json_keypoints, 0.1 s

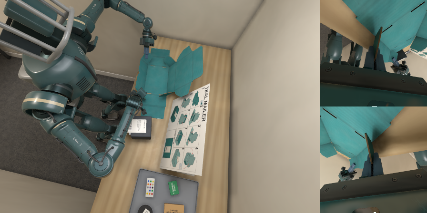R 375 12 837, 2 69 -72, -68 -52 -51, 2. L 387 305 835, -3 -69 -72, 64 -57 52, 2. Base. Camera 490 -429 1655, 2 40 -92, 100 5 4
{"right": {"points": [372.9, -71.3, 923.5, 382.5, 17.7, 842.8, 367.2, 6.1, 831.3]}, "left": {"points": [391.1, 388.4, 921.5, 394.1, 299.0, 840.7, 379.9, 311.8, 829.2]}, "base": [0.0, 0.0, 0.000]}

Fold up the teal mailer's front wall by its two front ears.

{"right": {"points": [385.9, -78.4, 921.6, 392.0, 14.5, 845.2, 375.1, 6.9, 837.2]}, "left": {"points": [403.1, 393.2, 920.4, 402.1, 300.0, 844.1, 385.7, 309.0, 836.1]}, "base": [0.2, 0.1, 0.000]}
